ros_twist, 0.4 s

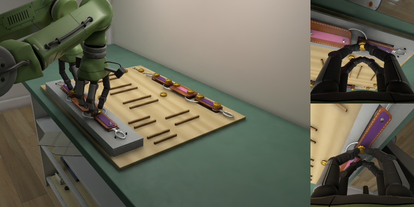R 303 -79 70, -6 10 -99, -84 -55 0, 10, tips 17 -13 145, 18 13 145, -18 4 145, -18 -5 145. L 327 86 70, 12 3 -99, -23 97 0, 9, tips 20 11 146, 18 -14 146, -18 -4 145, -18 6 145. Base. Camera -7 -791 442, 54 72 -43, 81 -59 2

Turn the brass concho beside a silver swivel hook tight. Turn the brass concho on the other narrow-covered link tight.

right_twist: {linear: {x: 0.014, y: 0.004, z: -0.001}, angular: {x: 0.01, y: 0.00, z: -1.02}}
right_gripper: {position: 0.000}
right_thumb: {thumb_x: 0.000, thumb_y: 0.009, thumb_z: -0.007}
right_index: {index_x: 0.000, index_y: -0.009, index_z: -0.010}
right_middle: {middle_x: 0.000, middle_y: -0.010, middle_z: -0.013}
right_ring: {ring_x: 0.000, ring_y: 0.008, ring_z: -0.010}
left_twist: {linear: {x: -0.001, y: -0.017, z: -0.002}, angular: {x: 0.00, y: 0.01, z: -1.02}}
left_gripper: {position: 0.000}
left_thumb: {thumb_x: 0.000, thumb_y: -0.007, thumb_z: -0.007}
left_index: {index_x: 0.000, index_y: 0.008, index_z: -0.007}
left_middle: {middle_x: 0.000, middle_y: 0.008, middle_z: -0.008}
left_ring: {ring_x: 0.000, ring_y: -0.008, ring_z: -0.008}
cmd_vel: {linear: {x: 0.000, y: 0.000}, angular: {z: 0.000}}
